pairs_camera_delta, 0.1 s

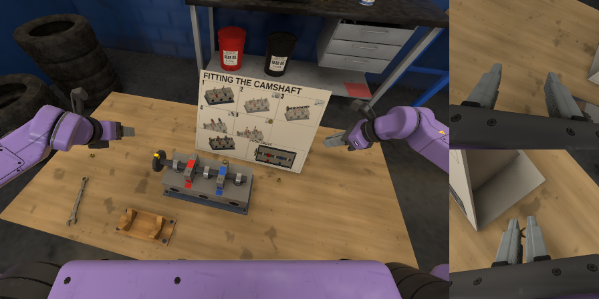R 371 -28 629, -38 18 91, 68 -61 40, 12. L -330 -56 561, 0 -7 100, 100 0 0, 61. Base. Head 0 56. Camera 610, 0 -56 -83

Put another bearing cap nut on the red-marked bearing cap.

R: position x=-49 y=+20 z=-51 rotation rx=-0.8 ry=-2.5 rz=-3.7 grip=-12 | L: position x=+0 y=+0 z=+0 rotation rx=+0.0 ry=+0.1 rz=+0.1 | base forward=+0 left=+0 turn_left=+0.0
